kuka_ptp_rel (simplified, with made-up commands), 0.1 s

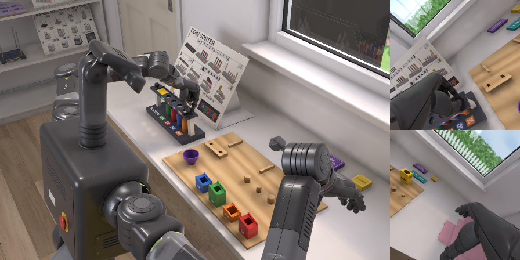R joints 93 85 -50 118 -94 90 -149, 418 -395 274, 0 0 -100, 100 0 0, 96, tips 15 -12 123, 21 106 124, 4 106 125, -13 107 122, -28 104 102. L joints 89 74 -72 111 67 -69 39, 520 357 140, 1 0 -100, -100 0 -1, 0, tips 15 -36 124, 16 -56 126, 7 -43 74, -10 -40 66, -22 -40 59. Torso joints 190. Base. Camera -201 -881 985, 43 72 -55, 85 -53 -3

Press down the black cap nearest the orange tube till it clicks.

L: PTP_REL {A1 -0.37, A2 0.01, A3 -0.13, A4 -0.02, A5 -0.30, A6 0.41, A7 0.12}
L: GRIP(0.6)
L: SET_thumb({thumb_x 0.0, thumb_y -1.7, thumb_z -0.9})
L: SET_index({index_x -0.1, index_y 1.5, index_z -1.4})
L: SET_middle({middle_x 0.0, middle_y 0.0, middle_z -1.6})
L: SET_ring({ring_x 0.0, ring_y -0.6, ring_z -1.5})
